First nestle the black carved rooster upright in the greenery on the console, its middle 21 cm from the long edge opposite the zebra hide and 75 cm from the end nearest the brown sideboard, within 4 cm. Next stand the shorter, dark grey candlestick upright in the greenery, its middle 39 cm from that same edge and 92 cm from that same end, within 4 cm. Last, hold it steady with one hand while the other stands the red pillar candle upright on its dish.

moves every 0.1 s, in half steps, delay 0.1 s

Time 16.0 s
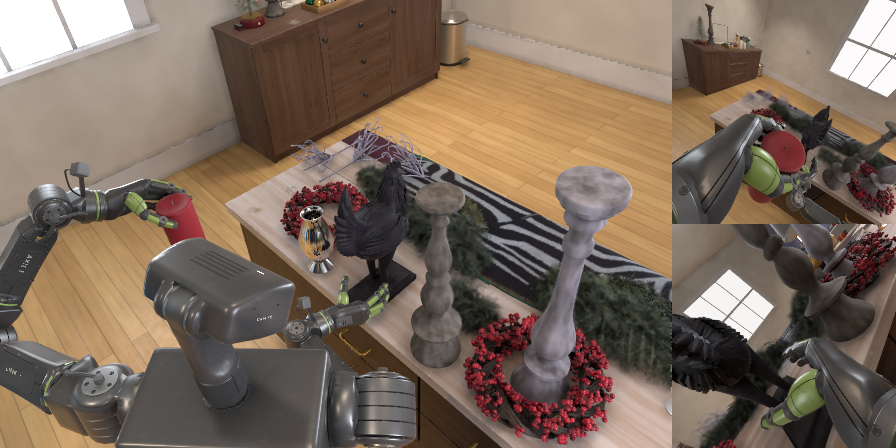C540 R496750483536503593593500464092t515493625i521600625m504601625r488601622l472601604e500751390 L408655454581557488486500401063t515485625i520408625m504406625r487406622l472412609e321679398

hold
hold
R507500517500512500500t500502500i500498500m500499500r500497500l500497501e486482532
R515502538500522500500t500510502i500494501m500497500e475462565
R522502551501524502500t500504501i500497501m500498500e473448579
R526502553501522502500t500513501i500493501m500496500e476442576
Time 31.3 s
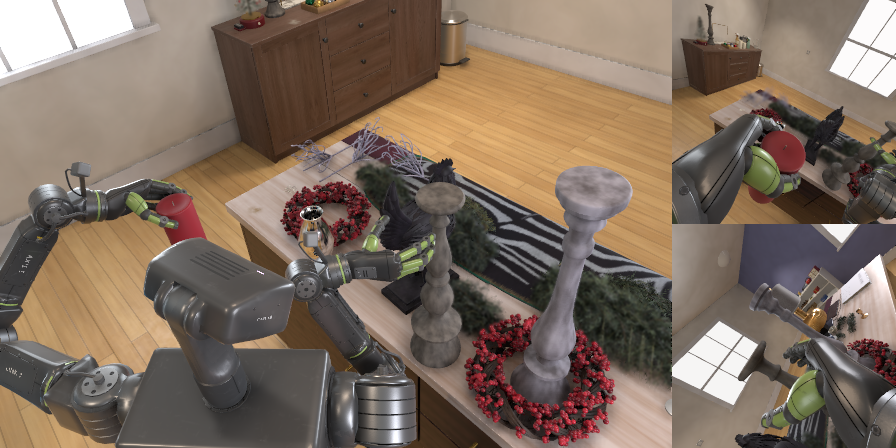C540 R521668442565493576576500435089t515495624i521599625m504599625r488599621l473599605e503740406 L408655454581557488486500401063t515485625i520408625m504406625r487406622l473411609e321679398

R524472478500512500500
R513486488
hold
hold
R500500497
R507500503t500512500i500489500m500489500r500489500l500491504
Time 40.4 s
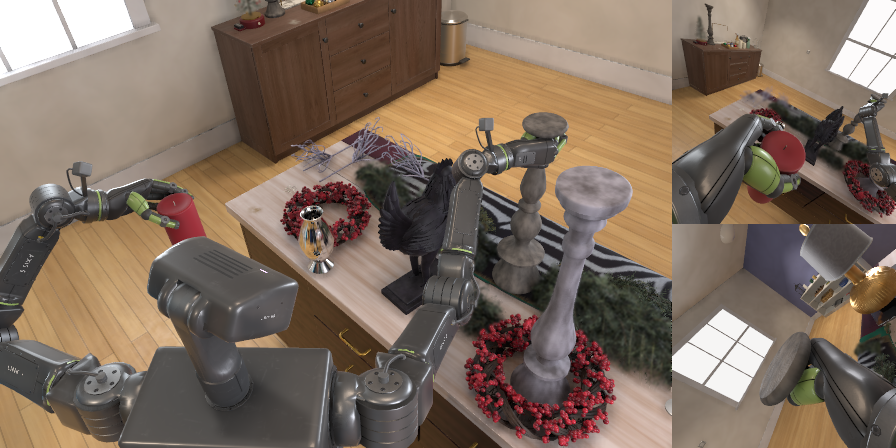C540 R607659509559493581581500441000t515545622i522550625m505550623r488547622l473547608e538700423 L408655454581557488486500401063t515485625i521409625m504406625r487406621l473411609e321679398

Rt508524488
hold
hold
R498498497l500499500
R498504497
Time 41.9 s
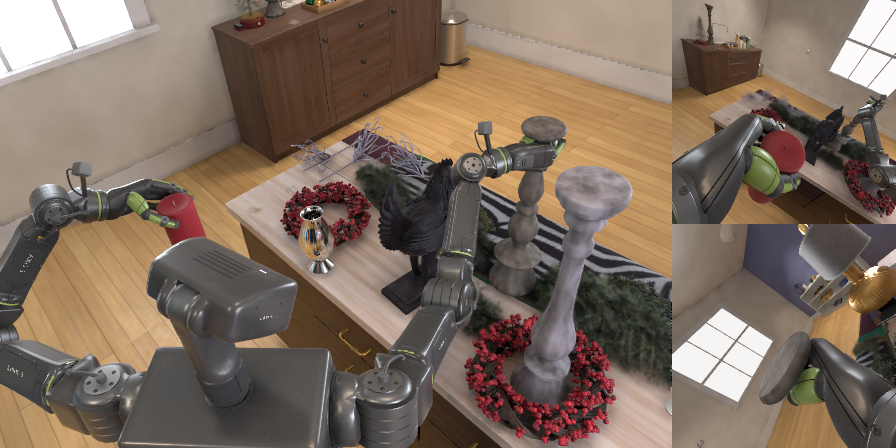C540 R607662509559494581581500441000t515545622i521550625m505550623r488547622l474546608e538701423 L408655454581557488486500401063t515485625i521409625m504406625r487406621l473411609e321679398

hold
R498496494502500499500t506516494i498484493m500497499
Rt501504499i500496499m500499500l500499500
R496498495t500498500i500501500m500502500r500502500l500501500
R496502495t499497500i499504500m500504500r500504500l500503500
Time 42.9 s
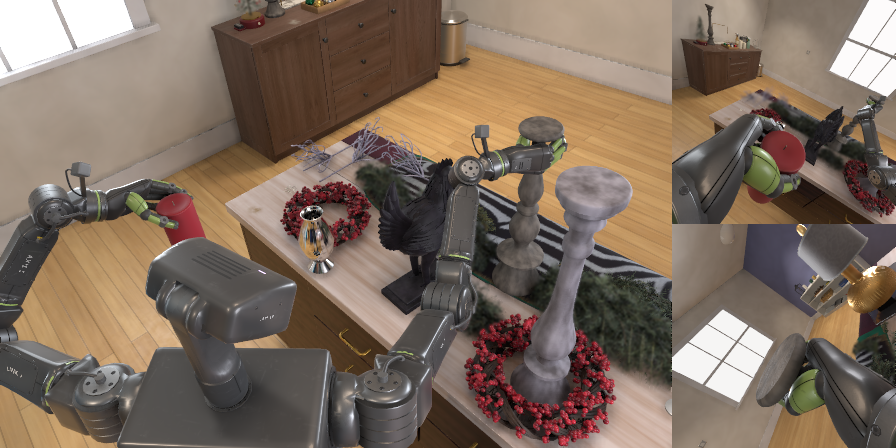C540 R605662508559493581581500441028t515525624i521571625m505565624r488568622l471567609e537704422 L408655454581557488486500401063t515485625i521409625m504406625r487406621l473411609e321679398

Rt500501501i500499502l502506499 Lt504463489r501507501
Ri500498501l502504499
hold
Rl500501500
hold
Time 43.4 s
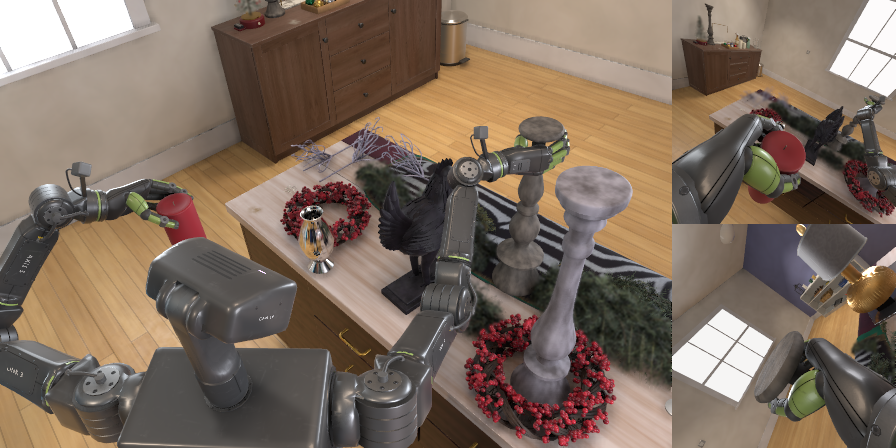C540 R605663508559493581581500441046t515516625i521578626m504577625r488577622l472580609e537704422 L408655454581557488486500401063t516485625i521409625m504406625r487406622l473411609e321679398

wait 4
R502498496
R503500498
hold
R502498496
hold
Rt500503500i500497500m500498501r500497500l500497500
Rt500506500i500495500m500496501r500495500l500494500
Ri500495500m500495500r500494500
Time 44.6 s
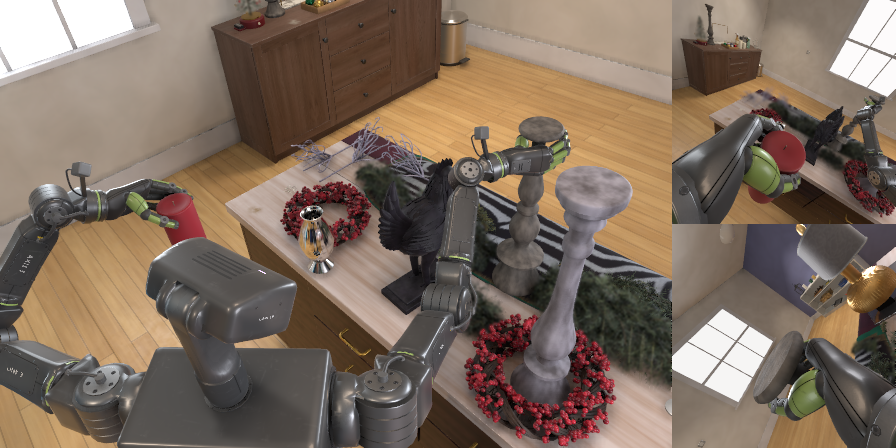C540 R605663508559493581581500441045t515517625i521577626m504577625r488577622l472579609e537704422 L408655454581557488486500401063t516485625i521409625m504406625r487406622l473411609e321679398

Rt500505500i500494500m500494500r500494500l500495500
Rt500505500i500494500m500494500r500494500l500495500
Rt500505500i500494500m500495500r500494500l500495500
Rt500505500i500494500m500494500r500494500l500495500
Rt500506500i500494500m500494500r500494500l500495500
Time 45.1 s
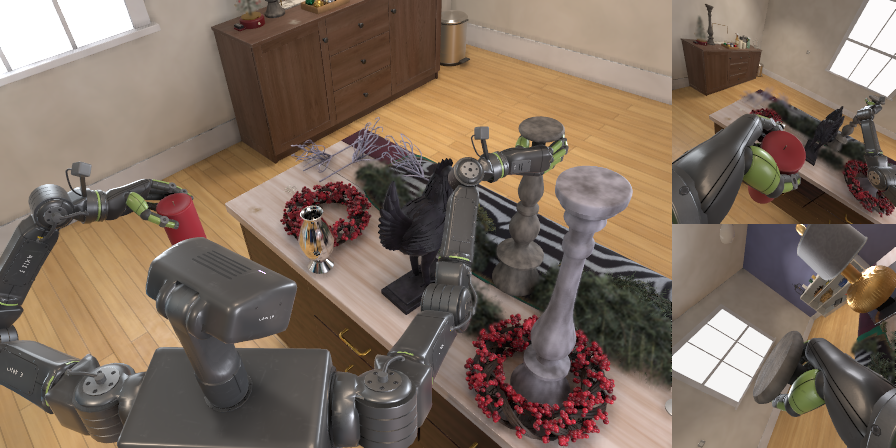C540 R605663508559493581581500441030t515524625i521569626m504569626r488568622l473571609e537704422 L408655454581557488486500401063t516485625i521409625m504406625r487406622l473411609e321679398

Rt500506500i500494500m500494500r500494500l500495500
Rt500506500i500494500m500494500r500494500l500495500
Rt500506500i500494500m500494500r500494500l500495500
Rt500506500i500494500m500494500r500494500l500495500
Rt500506500i500494500m500494500r500494499l500495500
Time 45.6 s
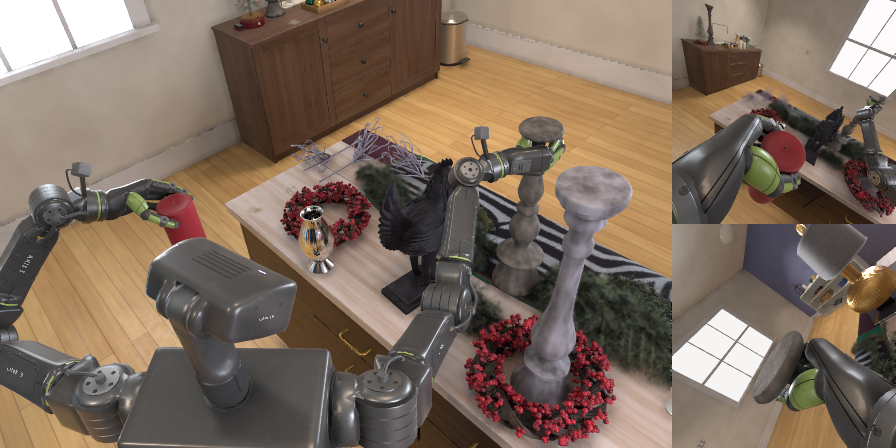C540 R605663508559493581581500441011t515533625i521559626m504559626r488558622l473563609e537704422 L408655454581557488486500401063t516485625i521409625m504406625r487406622l473411609e321679398

Rt500506499i500493499m500494499r500494499l500495500
Rt500506499m500495499l500495500
Rt500506498m500498499r500495500l500492500
Rt502516494i499493497m500497498l500493500
R499480496t503526488i498486494m501494497r500501500l500498500
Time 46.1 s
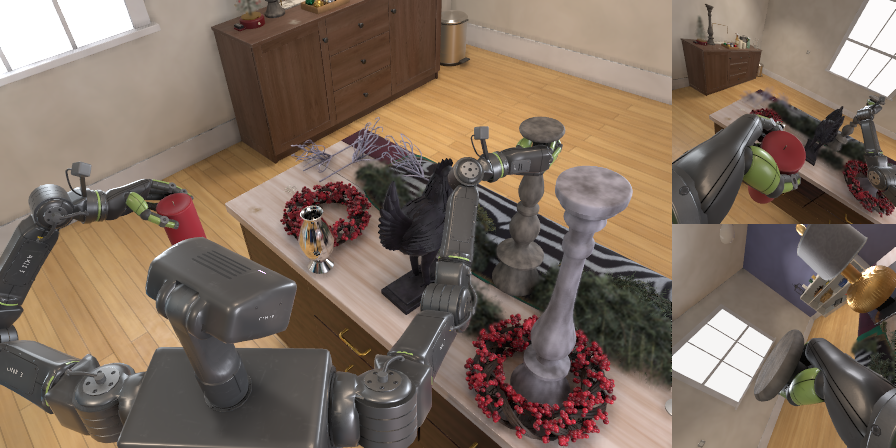C540 R605663508559493581581500441000t515540624i521552625m504551625r488550621l472555609e537704422 L408655454581557488486500401063t516485625i521409625m504406625r487406622l473411609e321679398

R496454498500502500500t504529485i498483492m501493496r500498500l501498499
R492424499t505531483i499481491m501492496l501498499 Lt502463489r501506500
R488396497501504502500i500480490
R482380488500504503500t505528484i497480490
R473382483498504501500
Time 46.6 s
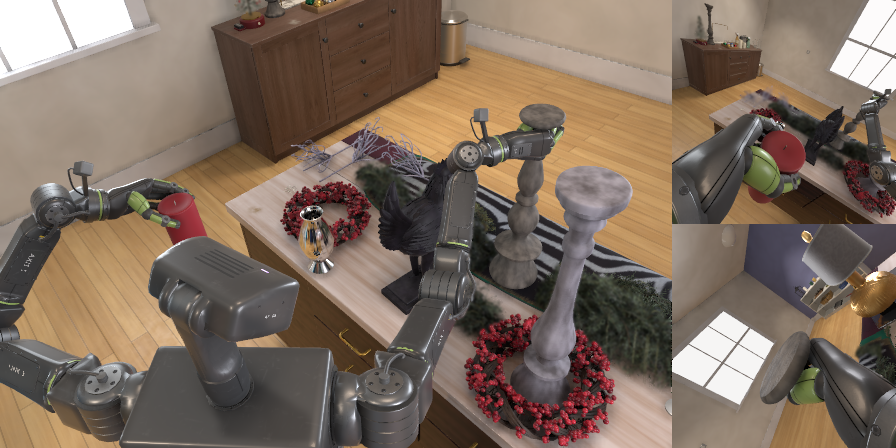C540 R605651509560493579580500439000t514547622i522552625m505550624r488547622l473550609e536695426 L409655454581557488486500401063t515485625i521409625m504406625r487406622l473411609e321679398

R458404466498504501500e485454511
R441428449498504501500
R430458434497504502500i497480490l501499500
R424480426497506502500
R421492421
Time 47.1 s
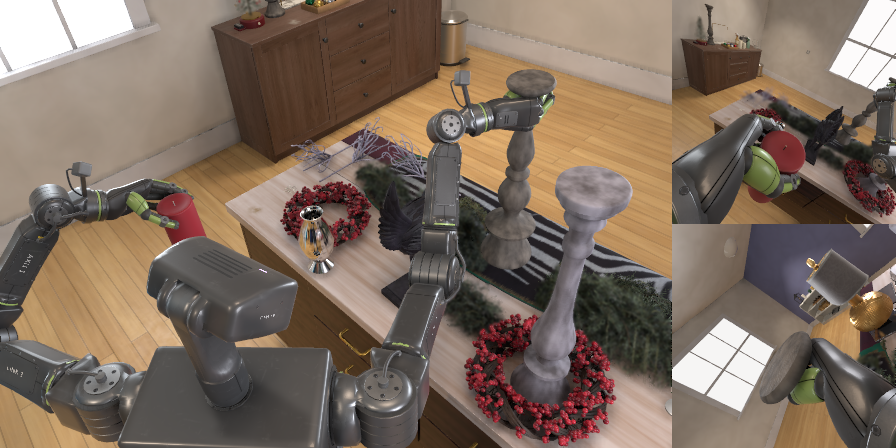C540 R592629499563493577577500437000t514547622i522551625m505550624r488547622l473550609e531689428 L408655454581557488486500401063t515485624i521409625m504406625r487406621l473411609e321679398

R421496421498504501500t506527485e476548498
R417500427e480540497
R415504433498500501500e491532494
R410510444498496501500e491528494 L510482500
R406516455500492503500e476530498 L525462507
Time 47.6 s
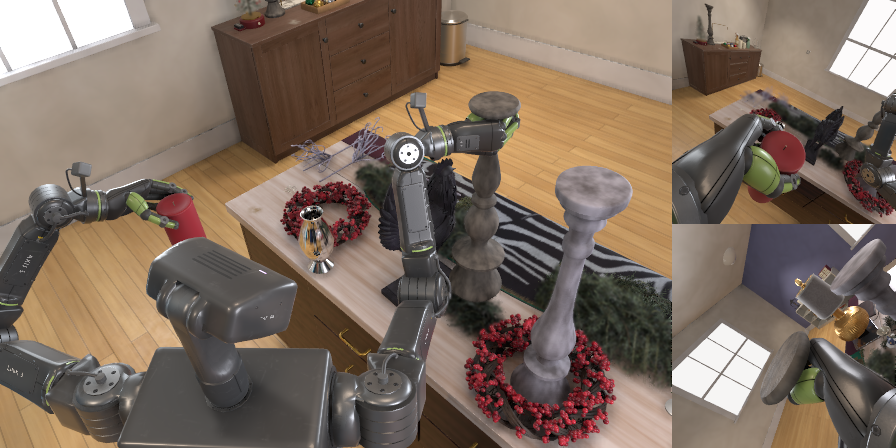C540 R572629481565493576576500435000t514547622i522551625m505550624r488547622l474550609e526701428 L408655454581557488486500401063t515485624i521409625m504406625r487406621l473411609e321679398

R403522469498488504500i498479490e460530502 L542442517
R403526479497484502500e457528502 L554426523
R402528487498480501500i498479489l501499500 L559418524500498500500
R403532491498478501500t507527485 L562416524
R403532496497478502500 L562418524
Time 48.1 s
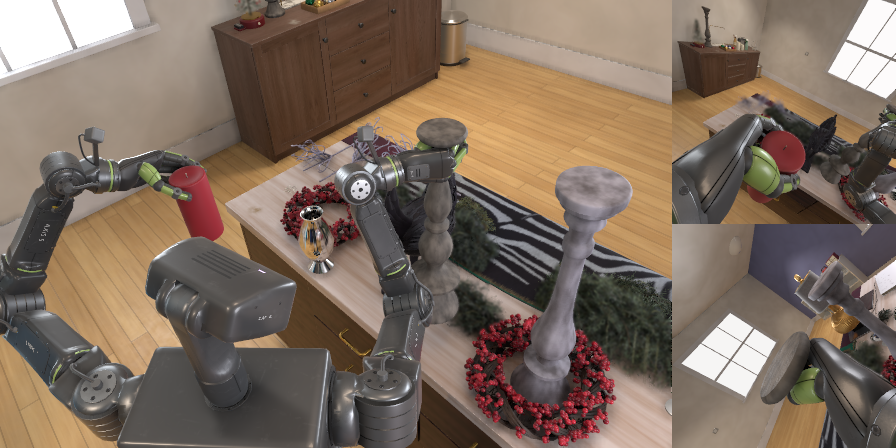C540 R543635472555493583584500445000t514547622i520552626m505550624r488547622l474549609e517710427 L419641460581557488486499401063t514485624i521409625m504406625r487406621l473411609e333671416

R403532499497478502500e451528494 L560420525t504463489
R404530503498478501500l500499499e457528492 L557424528502498499500
R405532505500476503500e465520493 L555428529
R407528508497474502500l499500500e482514496 L555430532
R412526512497472502500l499501500e489506498 L555432532
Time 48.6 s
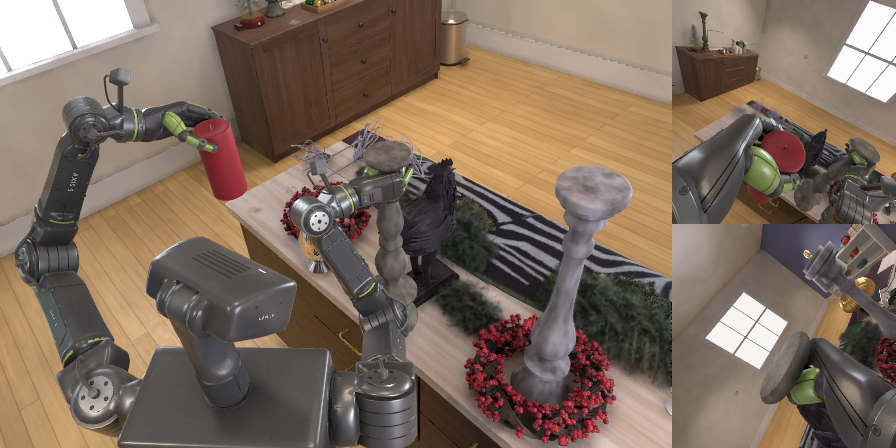C540 R516645473536493593593500464000t514547622i521552625m505550624r488547622l475549608e505717425 L435621468581557489487499401063t515485624i521409625m504406625r487406621l473411609e352655428

R415524519497470502500e494502499 L558438529
R417522525498470501500e498500501 L562448524502498499500
R423518531498468501500t508527485e501500502 L566458516
R430516536496466501500e497504500 L569472510
R443510534496470501500e503502500 L568482502
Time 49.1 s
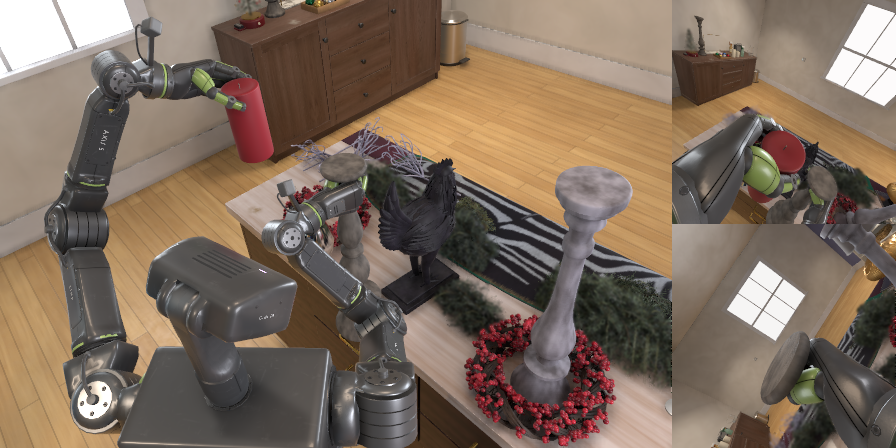C540 R491653480509493599600500491000t514547622i521552625m505550624r488547621l474550608e504718424 L451607476581557489487500401063t515485625i521409625m504406625r487406621l473411609e372641431

R458506528497478500500e506500501 L566492499
R477500516497486500500 L565498495
Rt508526485l499501500 L563502492
L562504490
Ri498478489 L562504490
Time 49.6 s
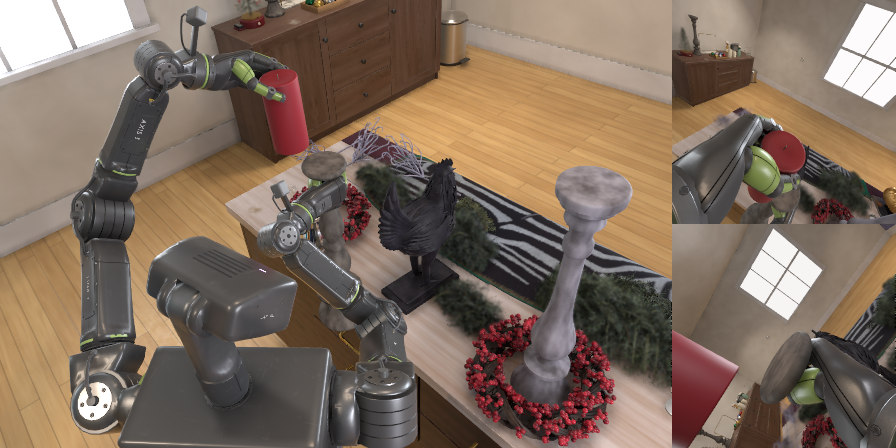C540 R481656487492493599600500508000t514547622i521552625m505550624r488547621l474550608e504719424 L468605477581557490488500401063t515485625i521409625m504406625r487406621l473411609e384637431

Rl501500500 L556502492
L547502493
Rt507526486 L528498494t505463489i500519500r500506501
hold
L496496495
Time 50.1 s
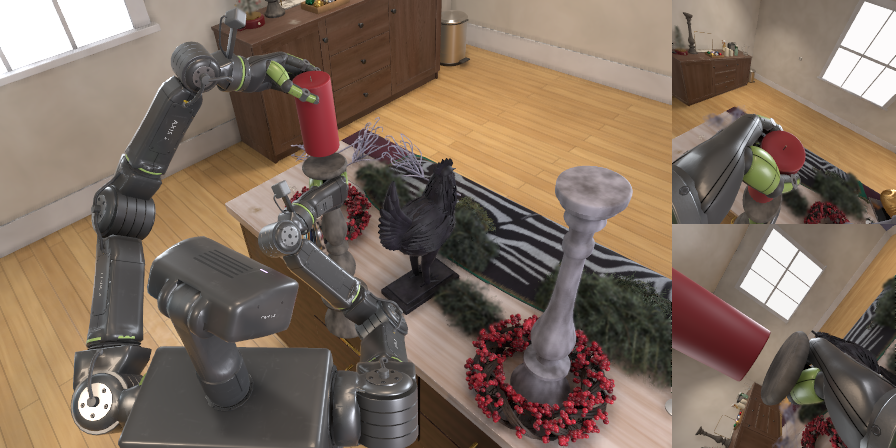C540 R481656487492493599600500508000t515547622i521552625m505550624r488547621l474551608e504719424 L483607476581557490488500401063t515485625i521409625m504406625r487406621l473411609e393636431

hold
hold
Rt508526486l501500500
Rl499501500
L497494492
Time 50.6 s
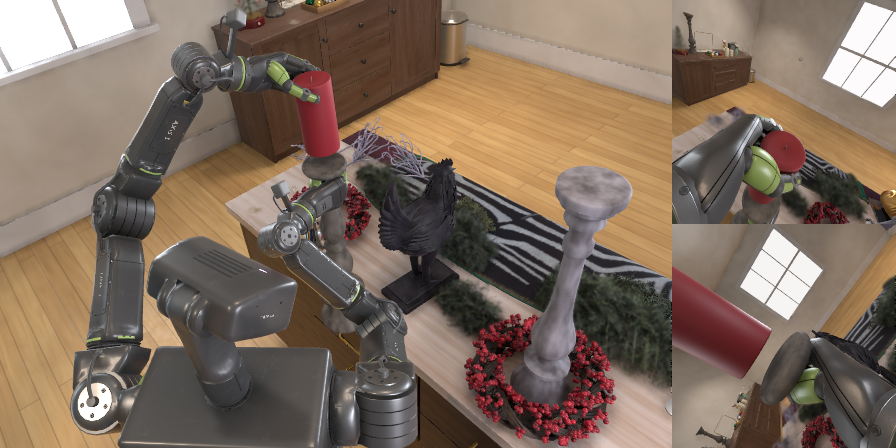C540 R481656487492493599600500508000t515547622i521552625m505550624r488547621l474551608e504719424 L483608476582557490488500401063t516485625i520408625m504406625r487406622l473411609e393636431

Ri498477488
L495494494500500500500
Rl501500500 L496496495t502463489
Ri499478489
Rl500501500 L499498496
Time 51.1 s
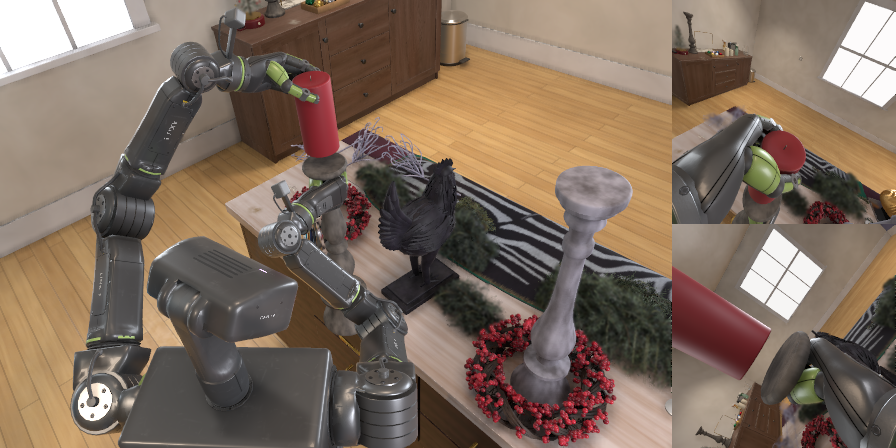C540 R481656487492493599600500508000t514547622i520552625m505550624r488547621l473552608e504719424 L483607476582557490488500401063t516485625i520408625m504406625r487406622l473411609e393636431

L499500491498500501500
L499502488
L499504488498500501500
L499506488
L497504490497500500500
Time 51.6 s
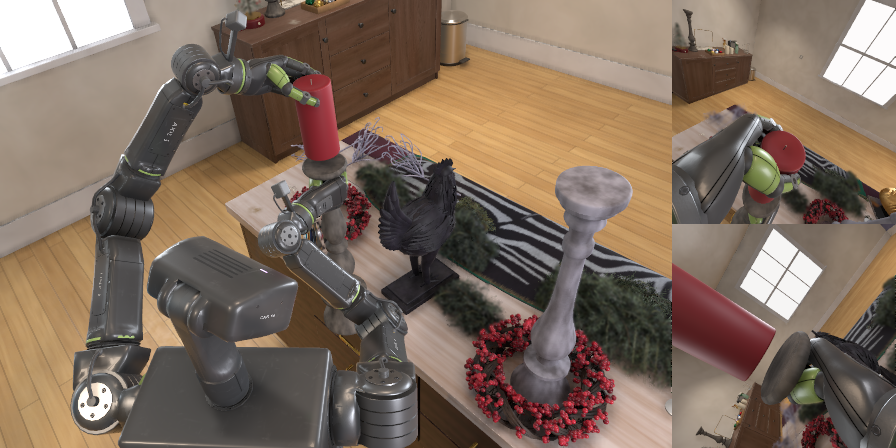C540 R481656487492493599600500508000t514547622i520552626m505550624r488547621l473553608e504719424 L483609475581557489488498401063t515485625i520409625m504406625r487406622l473411609e392637432

L497504490
L498504487498500501500
L499504488498500501500
L499504491
L499506496
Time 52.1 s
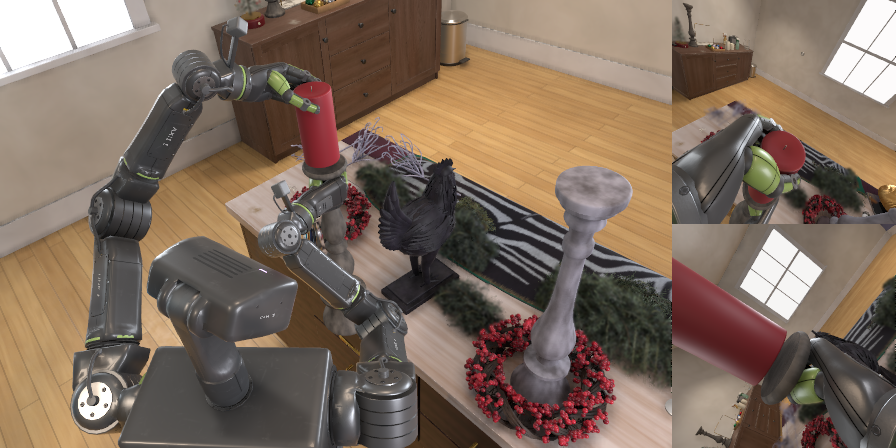C540 R481656487492493599600500508000t514547622i520552626m505550624r488547621l473553608e504719424 L483611473581557488488496401063t515485625i520409625m504406625r487406622l473411609e391638432

L498508497
L498508497
Ri499477488 L498506497
Rt509525486 L499506496
L498508494
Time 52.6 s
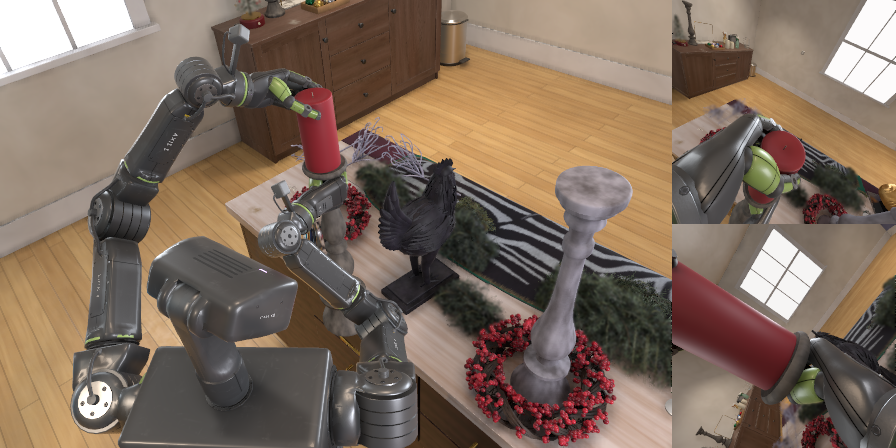C540 R481656487492493599600500508000t514547622i520552626m505550624r488547621l473553608e504719424 L483614473581557488488496401063t515485625i520409625m504406625r487406622l473411609e389640433

L499494496
Ri498477488
hold
hold
hold
